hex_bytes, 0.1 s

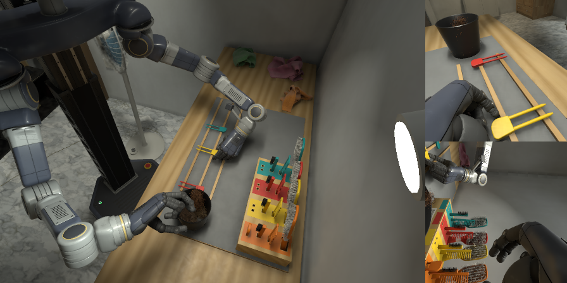R -44 598 236, 88 47 -10, 29 -35 89, 34, tips 15 22 124, 23 71 125, 6 71 125, -10 41 66, -21 39 60. L 49 820 607, -47 87 17, 36 1 93, 23, tips 15 -21 124, 14 -74 125, 7 -44 74, -10 -40 66, -21 -39 60. Base. Camera 850, 3 78 63, 100 -4 0

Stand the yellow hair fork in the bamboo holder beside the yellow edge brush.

800800800800800800A49800800800800800800800800800800800800800800800800800800800800800D76800800800800800800800800800800800800800800800800800800
